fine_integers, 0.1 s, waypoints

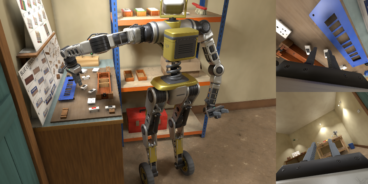R -293 -201 780, -84 22 49, 12 97 -22, 40. L 146 582 930, 8 -18 -98, 92 40 0, 34. Base. Camera -1118 678 1504, 82 -32 -47, -37 -93 -1
-29342,-20056,78025,-2675,-10217,61,4015,14579,58220,92975,16248,24868,-1596,3448,0,0,0

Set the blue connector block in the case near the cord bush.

-29422,-20069,78004,-2679,-10219,57,4015,14469,58280,92888,16308,24846,-1580,3448,0,-1,-1286
